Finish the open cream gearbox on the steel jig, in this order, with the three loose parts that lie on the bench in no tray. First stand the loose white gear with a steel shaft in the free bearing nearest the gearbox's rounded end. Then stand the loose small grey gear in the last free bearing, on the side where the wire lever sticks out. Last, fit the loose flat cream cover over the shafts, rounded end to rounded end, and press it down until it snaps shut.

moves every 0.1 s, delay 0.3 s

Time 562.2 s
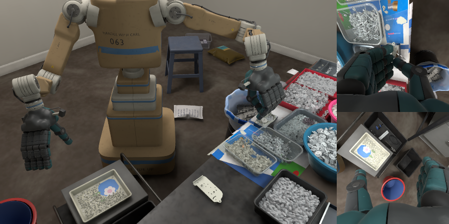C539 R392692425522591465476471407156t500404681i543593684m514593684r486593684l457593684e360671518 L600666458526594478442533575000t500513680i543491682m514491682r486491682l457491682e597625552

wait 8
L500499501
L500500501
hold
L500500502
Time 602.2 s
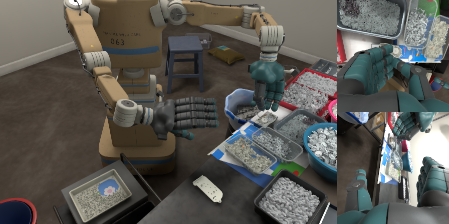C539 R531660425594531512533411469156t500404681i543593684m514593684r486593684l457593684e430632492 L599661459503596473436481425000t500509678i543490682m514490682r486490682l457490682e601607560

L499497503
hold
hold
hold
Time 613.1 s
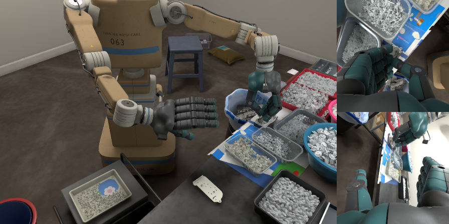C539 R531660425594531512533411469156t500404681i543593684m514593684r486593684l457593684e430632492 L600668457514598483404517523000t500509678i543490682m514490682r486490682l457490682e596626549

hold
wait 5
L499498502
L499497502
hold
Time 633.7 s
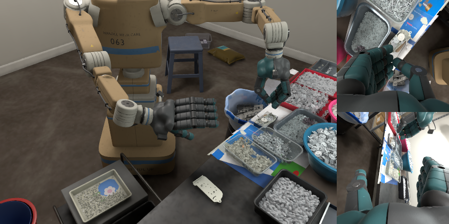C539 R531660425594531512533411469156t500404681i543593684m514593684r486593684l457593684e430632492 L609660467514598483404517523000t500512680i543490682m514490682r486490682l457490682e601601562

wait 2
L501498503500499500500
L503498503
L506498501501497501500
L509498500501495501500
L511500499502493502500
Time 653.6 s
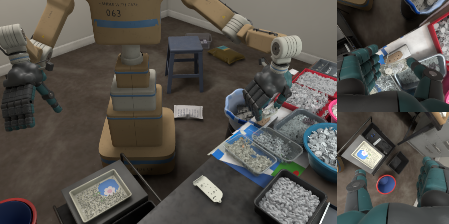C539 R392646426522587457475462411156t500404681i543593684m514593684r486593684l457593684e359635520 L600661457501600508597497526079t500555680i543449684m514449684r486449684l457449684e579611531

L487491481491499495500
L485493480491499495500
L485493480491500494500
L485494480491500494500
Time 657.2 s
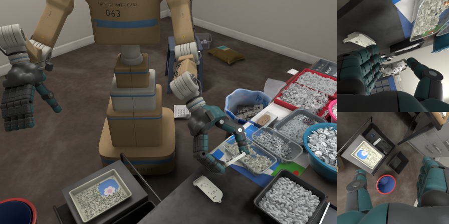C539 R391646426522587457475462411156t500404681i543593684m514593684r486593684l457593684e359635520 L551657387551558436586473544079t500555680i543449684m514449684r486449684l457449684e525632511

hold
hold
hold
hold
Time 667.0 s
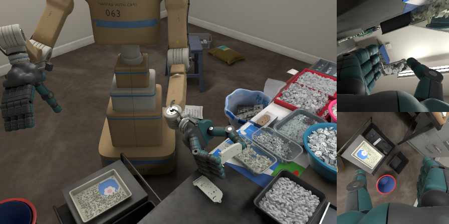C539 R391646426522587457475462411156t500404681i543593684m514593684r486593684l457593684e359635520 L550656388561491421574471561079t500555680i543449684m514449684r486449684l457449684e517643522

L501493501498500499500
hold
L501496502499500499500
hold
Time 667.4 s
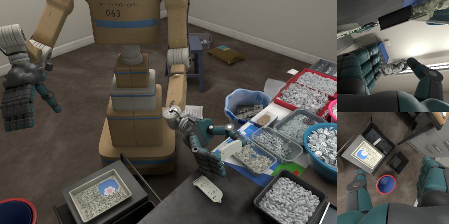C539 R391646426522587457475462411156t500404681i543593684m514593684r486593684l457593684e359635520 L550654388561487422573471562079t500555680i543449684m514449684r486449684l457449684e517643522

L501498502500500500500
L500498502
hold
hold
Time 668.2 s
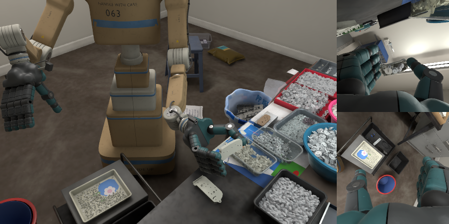C539 R391646426522587457475462411156t500404681i543593684m514593684r486593684l457593684e359635520 L550653388561485422573472562079t500555680i543449684m514449684r486449684l457449684e517642521

hold
hold
hold
L501498502501500501500
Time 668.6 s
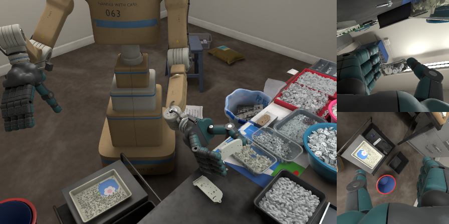C539 R391646426522587457475462411156t500404681i543593684m514593684r486593684l457593684e359635520 L550653388561485422573472562079t500555680i543449684m514449684r486449684l457449684e517643521

L500498502502500502500
L500498502504500503500
L500497502505500503500
L501497502506500504500
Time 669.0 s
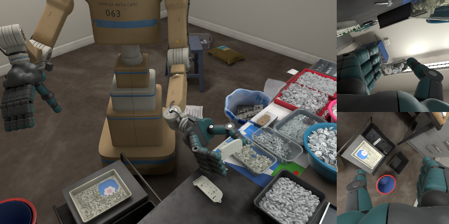C539 R391646426522587457475462411156t500404681i543593684m514593684r486593684l457593684e359635520 L550653388561486422573472562079t500555680i543449684m514449684r486449684l457449684e517643521

L501498502507500505500
L500498502508500506500
L500497502508500506500
L501496502508500506500
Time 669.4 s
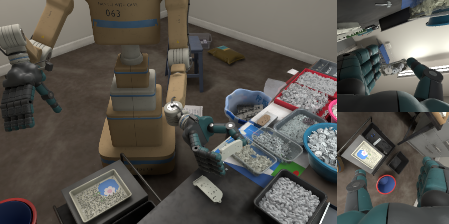C539 R391646426523587457475462411156t500404681i543593684m514593684r486593684l457593684e359635520 L550653388561495421575471560079t500555680i543449684m514449684r486449684l457449684e517644523

L501497501509499507500
L501498501509499507500
L501497501508500506500
L501498501508500506500
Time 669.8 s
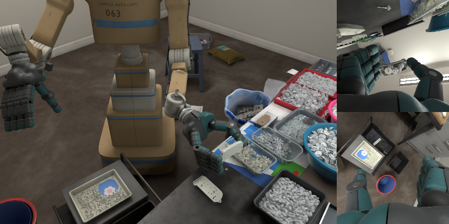C539 R391646426523587457475462411156t500404681i543593684m514593684r486593684l457593684e359635520 L550653389561510421577470556079t500555680i543449684m514449684r486449684l457449684e518645524

L501497501508500507500
L501497501509500507500
L501497501509500506500
L501497501509500506500
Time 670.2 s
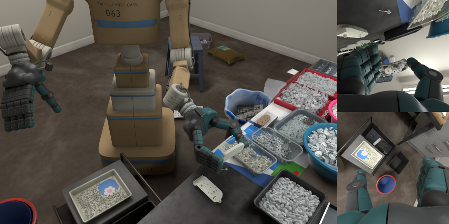C539 R391646426522587457475462411156t500404681i543593684m514593684r486593684l457593684e359635520 L550653388559526424580470552079t500555680i543449684m514449684r486449684l457449684e520643522

L502497501509500506500
L502496501508499506500
L501498501508499506500
L501497501507500506500
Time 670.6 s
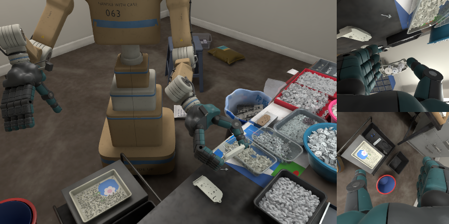C539 R391646426522587457475462411156t500404681i543593684m514593684r486593684l457593684e359635520 L550654388556542428583471548079t500555680i543449684m514449684r486449684l457449684e522639518

L502497501506500505500
L501497501505500504500
L501497501504500503500
hold
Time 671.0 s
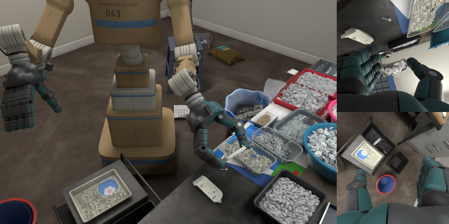C539 R391646426522587457475462411156t500404681i543593684m514593684r486593684l457593684e359635520 L551653388552555434585473545079t500555680i543449684m514449684r486449684l457449684e525634513

hold
hold
hold
hold
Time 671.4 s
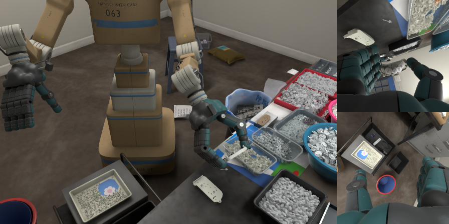C539 R392646426522587457475462411156t500404681i543593684m514593684r486593684l457593684e359635520 L551653388550560438586474543079t500555680i543449684m514449684r486449684l457449684e526631511

hold
hold
hold
L502498504500500501500
L503497506501501503500
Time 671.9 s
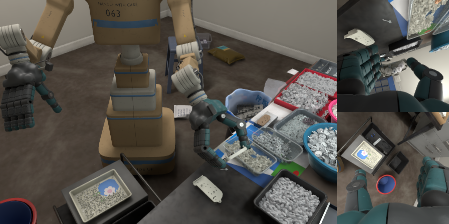C539 R392646426522587457475462411156t500404681i543593684m514593684r486593684l457593684e359635520 L551653388550560438586474543079t500555680i543449684m514449684r486449684l457449684e526631511

L506497509501501504500
L508497511501501505500
L510497513501502506500
L511495514502502507500
L513495516503502508500
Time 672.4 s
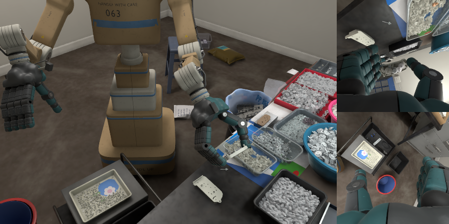C539 R392646426523587457475462411156t500404681i543593684m514593684r486593684l457593684e359635520 L552653390547563438588477542079t500555680i543449684m514449684r486449684l457449684e529632512

L514494517503502508500
L514496518503502508500
L514495518504501508500
L515495519504501508500
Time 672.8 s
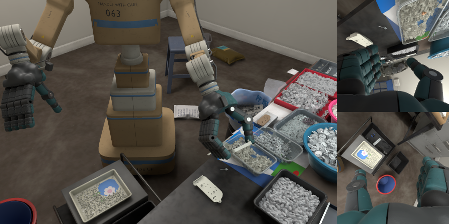C539 R392646426523587457475462411156t500404681i543593684m514593684r486593684l457593684e359635520 L556652395540568438590484540079t500555680i543449684m514449684r486449684l457449684e538633516

L515495520504501509500
L516496521505501508500
L516496521505501508500
L515496521505500508500
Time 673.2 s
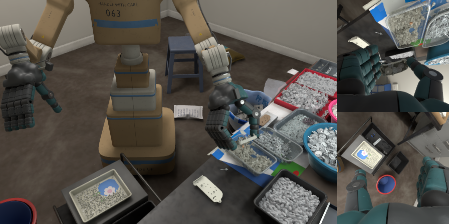C539 R392646426522587457475462411156t500404681i543593684m514593684r486593684l457593684e359635520 L562651404528576441593494536079t500555680i543449684m514449684r486449684l457449684e550631520

L515495520505500507500
L515496521506500506500
L515496521506500506500
L515497521506499505500
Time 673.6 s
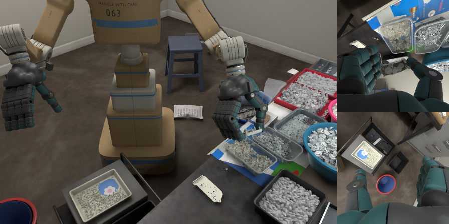C539 R392646426522587457475462411156t500404681i543593684m514593684r486593684l457593684e359635520 L569650413518582446594503535079t500555680i543449684m514449684r486449684l457449684e562627526

L515497521506499505500
L514498521506499505500
L514497521506499504500
L514498521506499504500
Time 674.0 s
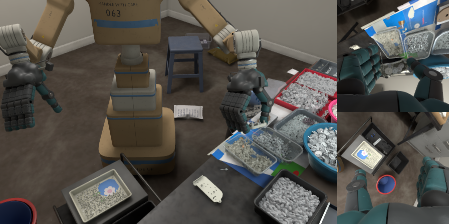C539 R392646426522587457475462411156t500404681i543593684m514593684r486593684l457593684e359635520 L574649420511587452593507535079t500555680i543449684m514449684r486449684l457449684e571622530

L514499521507499503500
L514499521507498503500
L513499520507498502500
L513500521507499502500
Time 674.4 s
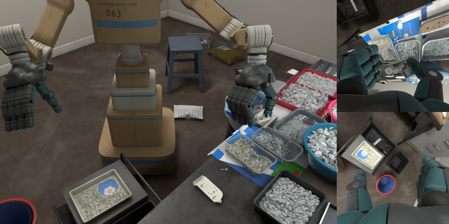C539 R392646426522587457475462411156t500404681i543593684m514593684r486593684l457593684e359635520 L582649430505592461592511538079t500555680i543449684m514449684r486449684l457449684e578617535

L512500521508499502500
L513500521508498502500
L513502521508498502500
L511503520509499501500
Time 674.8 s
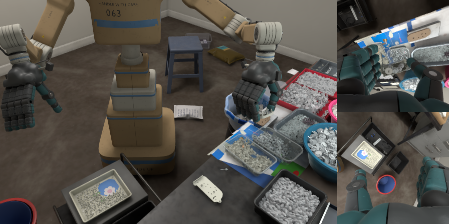C539 R392646426522587457475462411156t500404681i543593684m514593684r486593684l457593684e359635520 L588650439502596471591510540079t500555680i543449684m514449684r486449684l457449684e582613538

L511504519509498501500
L509505517509498501500
L507506516509499501500
L505507514509499502500
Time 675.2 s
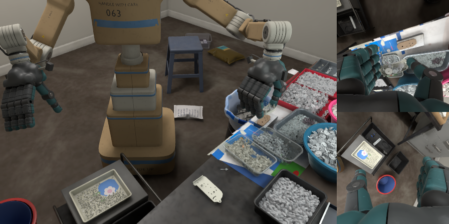C539 R392646426522587457475462411156t500404681i543593684m514593684r486593684l457593684e359635520 L594652448500599483590508544079t500555680i543449684m514449684r486449684l457449684e584610539

L504509512509498502500
L503509510508498501500
L502508508507499500500
L501506507506499500500
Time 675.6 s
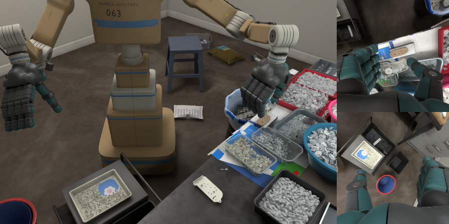C539 R392646426522587457475462411156t500404681i543593684m514593684r486593684l457593684e359635520 L597656455497600497589504546079t500555680i543449684m514449684r486449684l457449684e583610536

L501504506505499501500
L500503506504500501500
L499501504503500500500
L499500503
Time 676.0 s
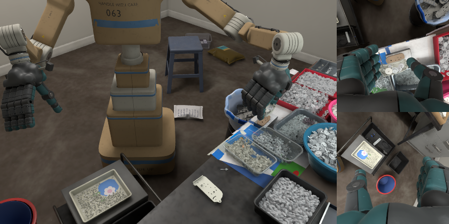C539 R392646426522587457475462411156t500404681i543593684m514593684r486593684l457593684e359635520 L599660458495600508588501548079t500555680i543449684m514449684r486449684l457449684e580610532

hold
hold
L499497501
hold
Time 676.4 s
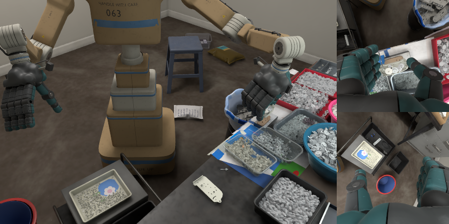C539 R392646426522587457475462411156t500404681i543593684m514593684r486593684l457593684e359635520 L599662459494599512588499548079t500555680i543449684m514449684r486449684l457449684e578610530

hold
hold
hold
hold
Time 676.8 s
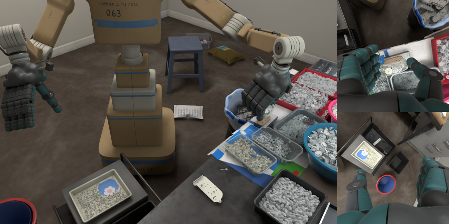C539 R392646426522587457475462411156t500404681i543593684m514593684r486593684l457593684e359635520 L599662459494599513587499548079t500555680i543449684m514449684r486449684l457449684e578610530

L499502502
L500507502
L500509502
L499508501
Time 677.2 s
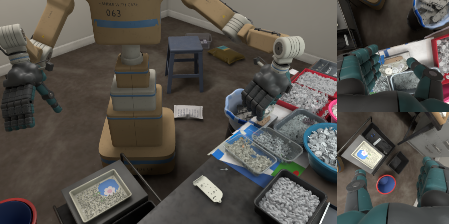C539 R392646426522587457475462411156t500404681i543593684m514593684r486593684l457593684e359635520 L599662459494599513587499548079t500555680i543449684m514449684r486449684l457449684e578610530

L498508501
L499508501
L499507501
L499505502
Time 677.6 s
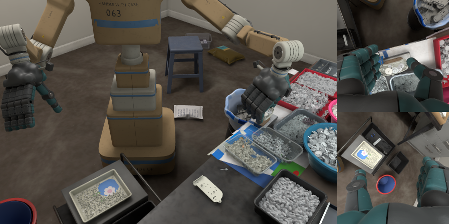C539 R392646426522587457475462411156t500404681i543593684m514593684r486593684l457593684e359635520 L599666459494599513587499548079t500555680i543449684m514449684r486449684l457449684e578612530

L499502502
hold
L499498501
hold
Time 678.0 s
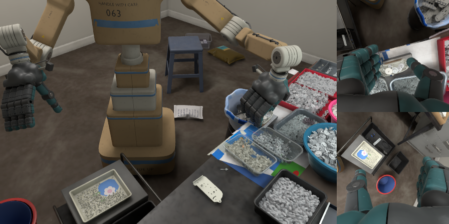C539 R392646426522587457475462411156t500404681i543593684m514593684r486593684l457593684e359635520 L599670459494599513587499548079t500555680i543449684m514449684r486449684l457449684e577613530

hold
hold
hold
hold
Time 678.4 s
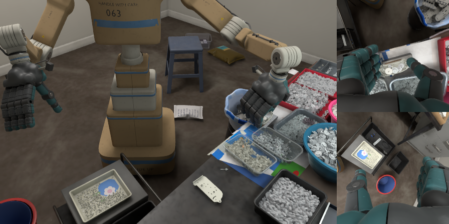C539 R392646426522587457475462411156t500404681i543593684m514593684r486593684l457593684e359635520 L599671459494599513587499548079t500555680i543449684m514449684r486449684l457449684e577613530

hold
hold
hold
L499499501
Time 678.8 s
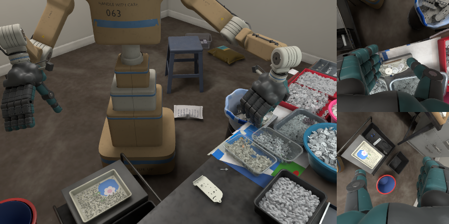C539 R392646426522587457475462411156t500404681i543593684m514593684r486593684l457593684e359635520 L599671459494599513587499548079t500555680i543449684m514449684r486449684l457449684e577613530

hold
L498499502
L498499502
L499499502
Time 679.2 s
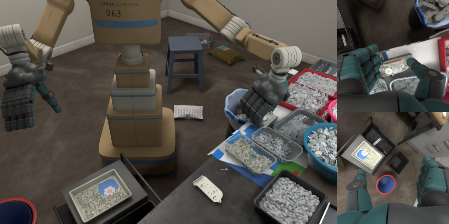C539 R392646426522587457475462411156t500404681i543593684m514593684r486593684l457593684e359635520 L599671459494599513587499548079t500555680i543449684m514449684r486449684l457449684e576613530

L499499501
L499499501
L499499502
L499499502
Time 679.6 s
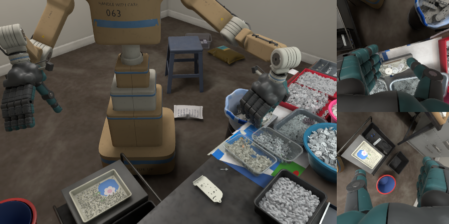C539 R392646426522587457475462411156t500404681i543593684m514593684r486593684l457593684e359635520 L599671459494599513587499548079t500555680i543449684m514449684r486449684l457449684e576614530

hold
hold
hold
hold
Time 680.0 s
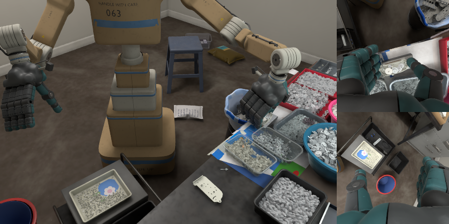C539 R392646426522587457475462411156t500404681i543593684m514593684r486593684l457593684e359635520 L599672459494599512587499548079t500555680i543449684m514449684r486449684l457449684e576614530

hold
L497498502
hold
hold
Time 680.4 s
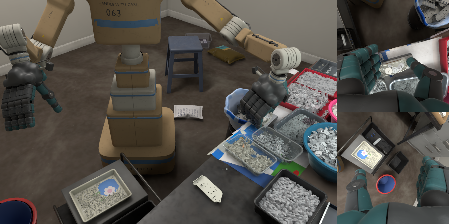C539 R392646426522587457475462411156t500404681i543593684m514593684r486593684l457593684e359635520 L599672459494599513587499548079t500555680i543449684m514449684r486449684l457449684e576614530

L499497501
hold
hold
hold
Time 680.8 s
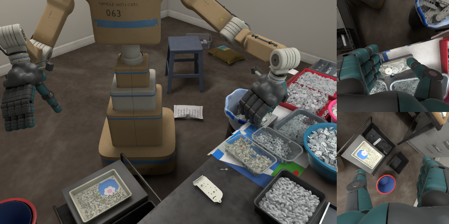C539 R392646426522587457475462411156t500404681i543593684m514593684r486593684l457593684e359635520 L599672459494599513587499548079t500555680i543449684m514449684r486449684l457449684e576614530

hold
hold
hold
hold
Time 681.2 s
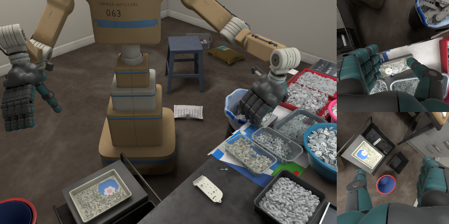C539 R392646426522587457475462411156t500404681i543593684m514593684r486593684l457593684e359635520 L599672459494599513587499548079t500555680i543449684m514449684r486449684l457449684e576614530

L499498502
hold
hold
L499498502
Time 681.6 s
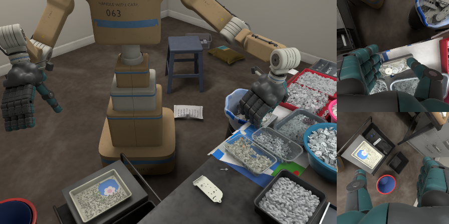C539 R392646426522587457475462411156t500404681i543593684m514593684r486593684l457593684e359635520 L599672459494599513587499548079t500555680i543449684m514449684r486449684l457449684e576614530

hold
L498498501
L499498500
hold
hold
